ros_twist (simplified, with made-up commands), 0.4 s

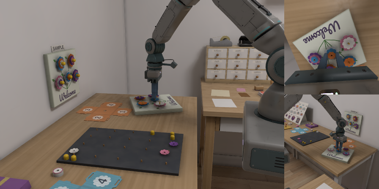R 554 -201 855, 1 0 -100, -15 99 -1, 26. Base. Camera 199 814 1175, 37 -89 -28, -93 -38 -2

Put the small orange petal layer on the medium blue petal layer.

twist: {linear: {x: 0.000, y: 0.000, z: -0.004}, angular: {x: 0.00, y: 0.00, z: 0.00}}
gripper: {position: 0.025}
cmd_vel: {linear: {x: 0.000, y: 0.000}, angular: {z: 0.000}}
